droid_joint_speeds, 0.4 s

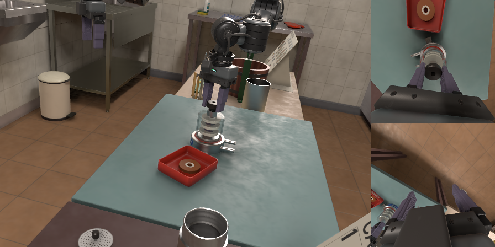R joints -8 8 -14 116 18 -107 27, 370 -212 240, 0 0 -100, -50 -87 0, 94. L joints -6 -2 10 96 -70 -91 -134, 355 220 136, 0 0 -100, -25 -97 0, 39. Torso joints 710. Camera 1213 515 492, -83 -36 -43, -45 89 12

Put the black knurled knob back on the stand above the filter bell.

[0.00, 0.00, 0.00, 0.00, 0.00, 0.00, 0.00, 0.00, 0.00, 0.00, 0.00, 0.00, 0.00, 0.00, 0.00, 0.44, 0.000]
